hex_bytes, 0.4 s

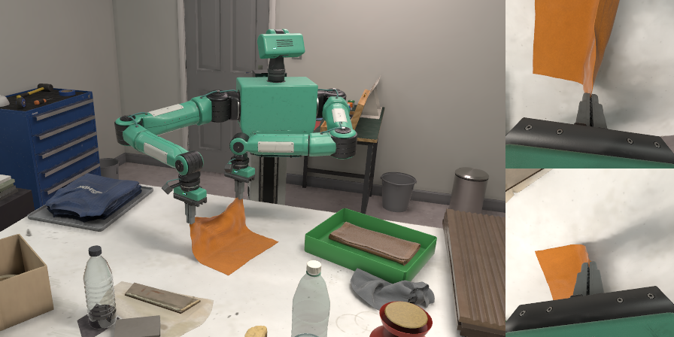R -200 734 1447, -1 100 3, -81 -2 58, 2. L -39 734 1652, -1 100 0, -81 -1 58, 2. Base. Camera 1687, 1 35 94, 100 -2 0

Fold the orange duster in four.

7FE66182370B80C838FFF7E866B81A71F7FF827F43800800800
